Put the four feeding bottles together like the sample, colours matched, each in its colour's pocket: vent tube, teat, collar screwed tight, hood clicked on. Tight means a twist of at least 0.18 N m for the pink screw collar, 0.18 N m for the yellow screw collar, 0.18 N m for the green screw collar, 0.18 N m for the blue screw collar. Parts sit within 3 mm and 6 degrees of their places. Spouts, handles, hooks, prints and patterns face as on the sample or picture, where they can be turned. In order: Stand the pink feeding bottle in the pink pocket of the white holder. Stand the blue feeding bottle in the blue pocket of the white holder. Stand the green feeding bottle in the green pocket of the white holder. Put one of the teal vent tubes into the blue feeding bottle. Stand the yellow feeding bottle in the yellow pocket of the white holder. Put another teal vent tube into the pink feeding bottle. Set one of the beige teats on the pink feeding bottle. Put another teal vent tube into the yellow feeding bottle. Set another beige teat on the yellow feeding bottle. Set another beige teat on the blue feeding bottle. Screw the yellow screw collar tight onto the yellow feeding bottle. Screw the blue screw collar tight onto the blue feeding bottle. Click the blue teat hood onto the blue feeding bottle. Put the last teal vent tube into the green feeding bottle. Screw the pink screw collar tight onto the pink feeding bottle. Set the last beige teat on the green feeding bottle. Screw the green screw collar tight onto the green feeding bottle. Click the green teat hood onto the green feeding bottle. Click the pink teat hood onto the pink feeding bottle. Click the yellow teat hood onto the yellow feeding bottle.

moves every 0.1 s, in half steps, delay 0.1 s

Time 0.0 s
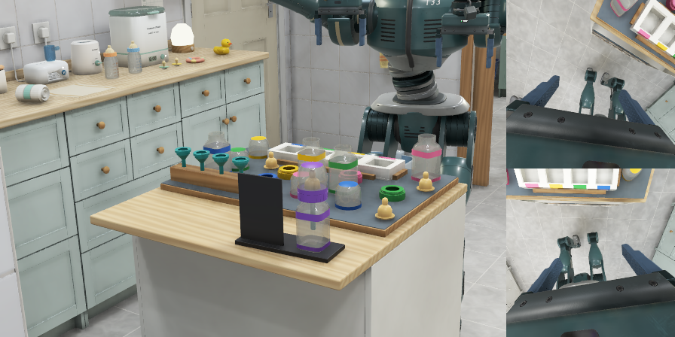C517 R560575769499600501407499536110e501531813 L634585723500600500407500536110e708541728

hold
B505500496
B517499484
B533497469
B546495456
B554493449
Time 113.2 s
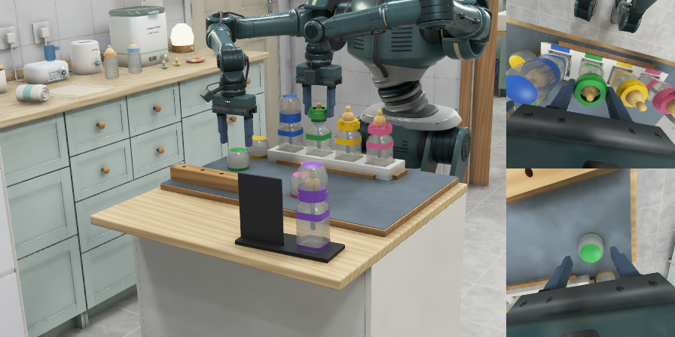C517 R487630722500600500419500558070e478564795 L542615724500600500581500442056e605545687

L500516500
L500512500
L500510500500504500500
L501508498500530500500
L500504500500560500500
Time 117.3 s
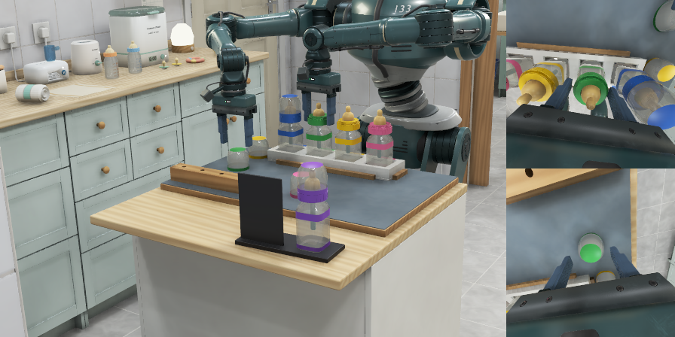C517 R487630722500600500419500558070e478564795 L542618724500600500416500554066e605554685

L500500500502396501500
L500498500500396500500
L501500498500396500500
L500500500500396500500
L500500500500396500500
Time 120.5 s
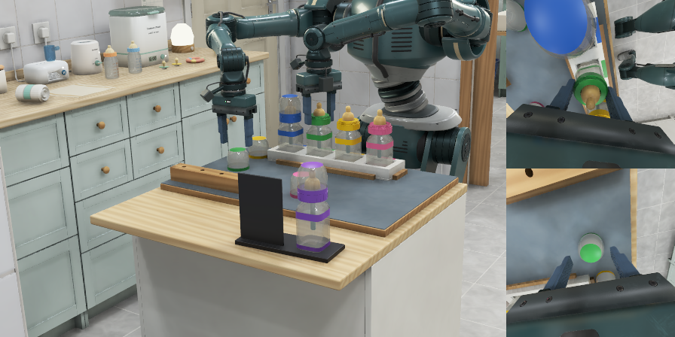C517 R487630722500600500419500558070e478564795 L542617724500600500592500538056e605543688

L500500500500588500500
L500500500500600500500
L500500500500606500500
L500500500500608500500e502508496
L499500502500608500500
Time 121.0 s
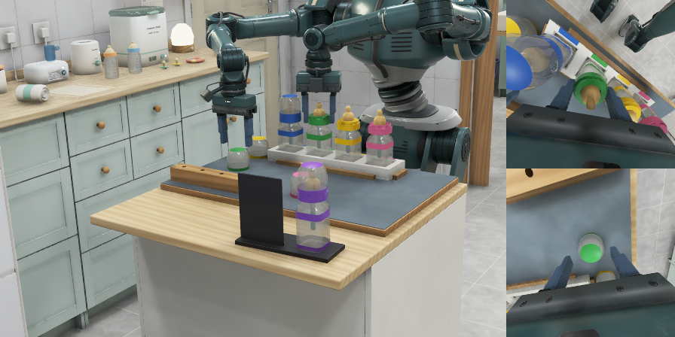C517 R487630722500600500419500558070e478564795 L542618723500600500587500451056e605547686

L501500503500608500500
L501500503500608500500
L500500500500608500500
L500500500502608501500
L499500502502608501500
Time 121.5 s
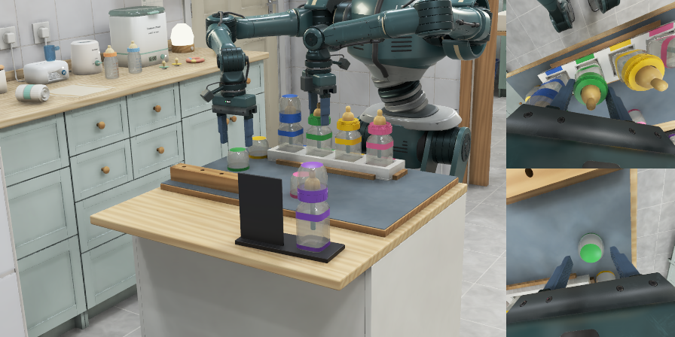C517 R487630722500600500419500558070e478564795 L542618723500600499516499401056e605550686

L499500502502608501500
L499500502500608500500
L499500502500608500500
L502500501500608500500e504504497
L502500501503610499500
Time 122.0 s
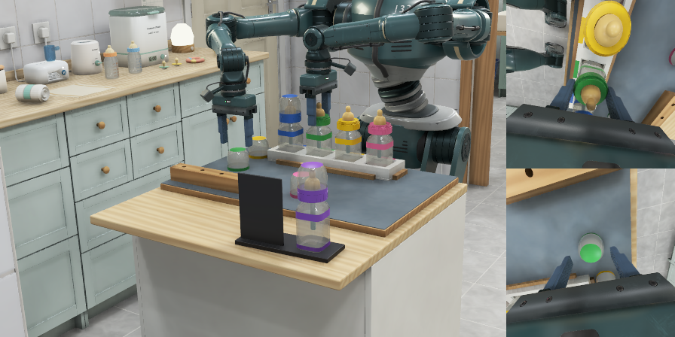C517 R487630722500600500419500558070e478564795 L542618724500600499420499440056e605552685

L500500500501608498500
L499500502500608500500
L501502503500608500500
L502502501500608500500
L500500500500608500500
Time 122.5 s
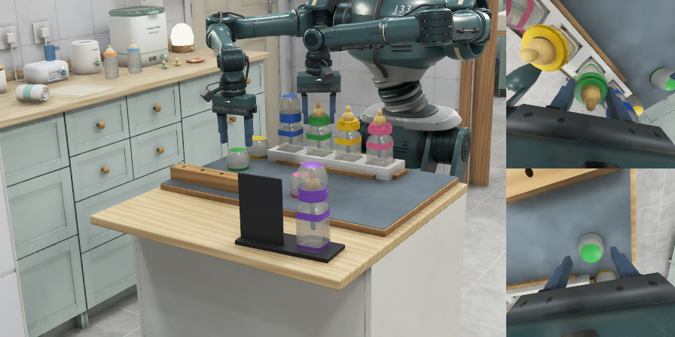C517 R487630722500600500419500558070e478564795 L542618724500600500406500534056e605555685

L500500500500608500500
L500500500500608500500e500500500
L500500500500600500500
L499500502500588500500
L499500502500566500500
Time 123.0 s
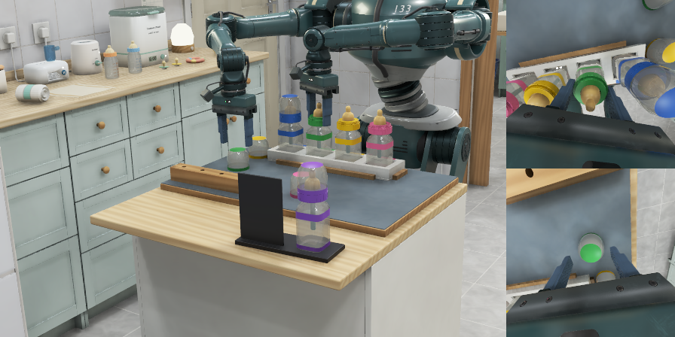C517 R487630722500600500419500558070e478564795 L542618723500600500464500593056e605556685

L499500502500546500500
L500500500502530501500
L500500500502522501500
L499500502502520501500
L499500502500520500500
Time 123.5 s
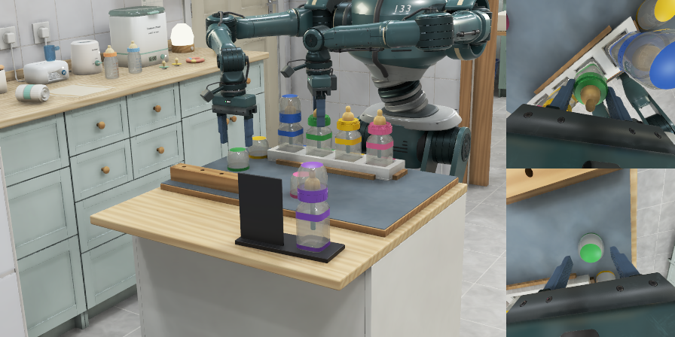C517 R487630722500600500419500558070e478564795 L542618723500600500498500600056e605557685

L499500502500518500500
L499500502502518501500
L500500500500498500500
hold
hold
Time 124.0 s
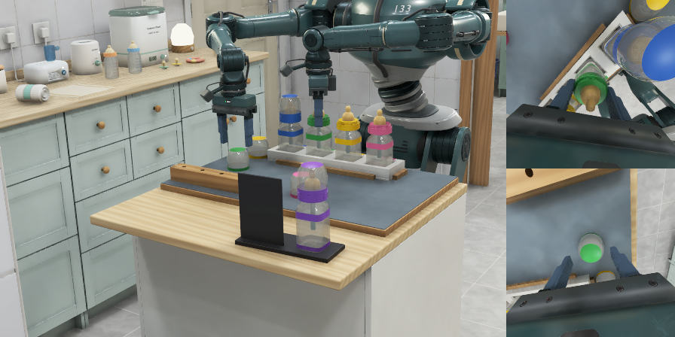C517 R487630722500600500419500558070e478564795 L542618724500600499505501600056e605557685

hold
hold
R502522501 L500500500500500500511
R501544503
R501556503
R500552500 L500494500
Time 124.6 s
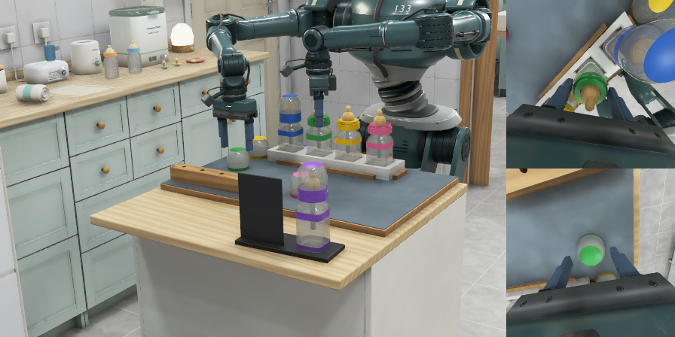C517 R487637722500600500419500558070e478567794 L542618724500600499505501600067e605557685

R500542500499500502500 L500468500
R500530500 L501438498500498500500
R502518501 L499412497499486502500
R500510500500500500480 L498404490499474502503
R500504500 L490420462501466503500
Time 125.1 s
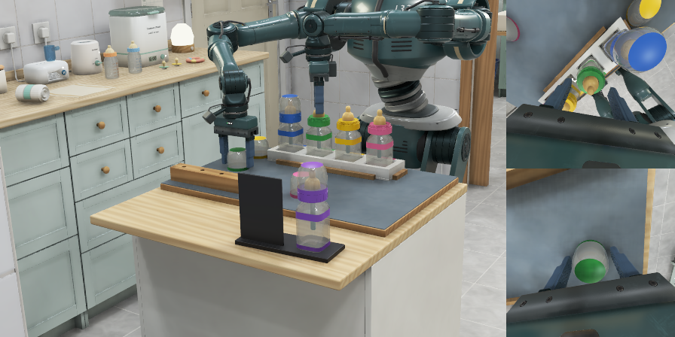C517 R487645722500600500419500558067e478570794 L542601723499600499496501600069e606548685

L482450431501464503500
L479496412500462504500
L477532406498462504500
L476550404498462504500
R500496500 L474552403498462504500
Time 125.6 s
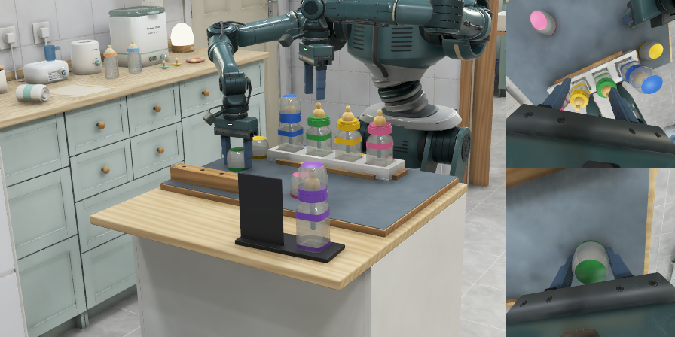C517 R487645722500600500419500558057e478570794 L537600703497600498465500594070e610549683

R500472500 L476552404497462505500
R503444499 L476552404497464505500
R511418501 L476552404498464504500
R523406502 L476554404496462503500
R538404503 L478558409496462505500
